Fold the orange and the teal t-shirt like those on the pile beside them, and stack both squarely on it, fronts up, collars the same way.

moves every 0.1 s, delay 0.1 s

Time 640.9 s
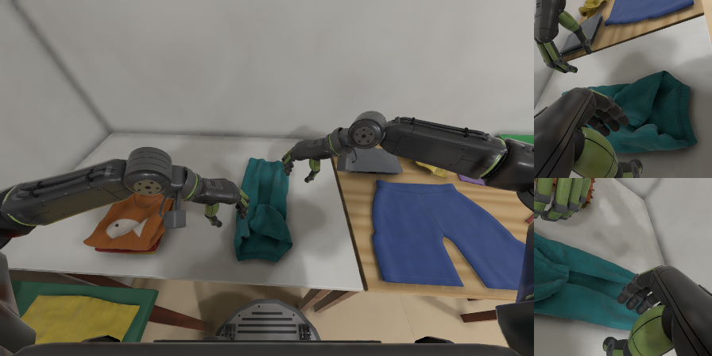C548 R521602345490599503410490543045t515517625i521577625m504577625r487577621l473580609e610551293 L474606312503600492411499454046t515483624i521423626m504423625r487422622l472420609e379566284

R499500466496506502500e511496487 L501502493500495496500
R499502466496505502500e511499487 L501504492501495496500
R499503467496505502500e511502487 L502505493501495496500
R499503467496506502500e509501488 L503505493501495495500
R498504469496505502500 L503505494501495495500
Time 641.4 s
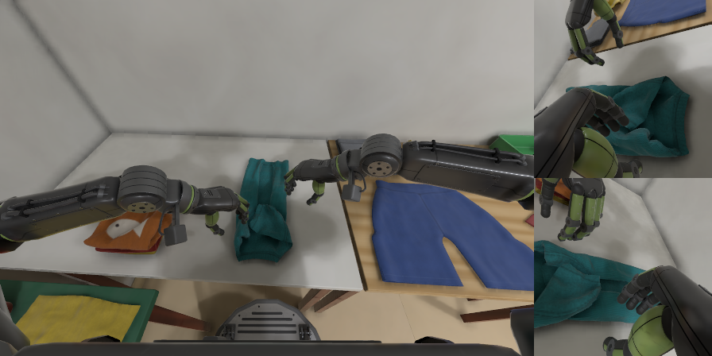C548 R520603327486599498416490553045t515517625i521577625m504577625r487577621l473580609e616551285 L476608309512599493417506445046t515483624i521423626m504423625r487422622l472420609e377568280

R497504471496505502500 L502506494501496496500
R496506472497505502500 L502506495501496496500
R494507474499504503500 L502506496501496496500
R491510476500503503500 L502507497501497497500
R489512478501503502500 L502507498500498498500
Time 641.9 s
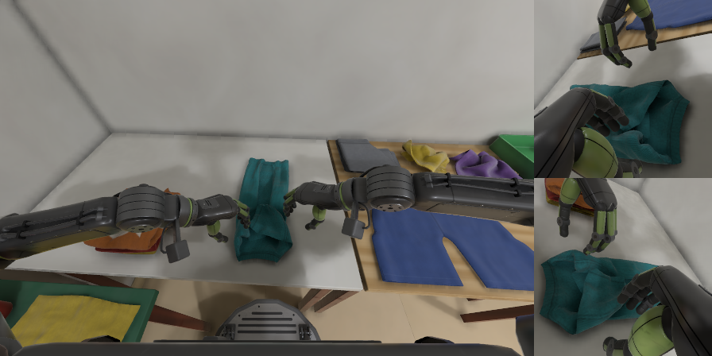C548 R518607312481598495422488561045t515517625i521577625m504577625r487577621l473580609e620553281 L477612307520598496422513439046t515483624i521423626m504423625r487422622l472420609e375571275

R490514484501502502500 L501508499500499499500
R493515491501502502500 L501509500
R496516496 L501509500
R498516499 L501508499
R499510500
